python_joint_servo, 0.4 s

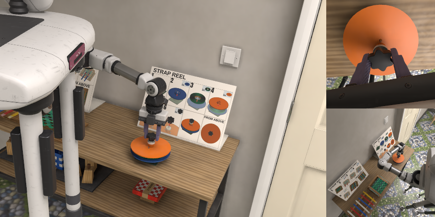R joints 5 98 95 115 85 82 73, 447 -393 102, 0 0 -100, -22 -98 0, 39. Torso joints 647. Base. Camera -842 -458 872, 90 2 -44, 7 -99 9
arm.servo_j([0.084, 1.709, 1.664, 2.015, 1.484, 1.425, 1.275])
arm.gripper.move(0.039)
torso.move(0.647)
base.move(0.000, 0.000, 0.000)

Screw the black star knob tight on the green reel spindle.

arm.servo_j([0.081, 1.686, 1.649, 2.020, 1.505, 1.443, 2.219])
arm.gripper.move(0.027)
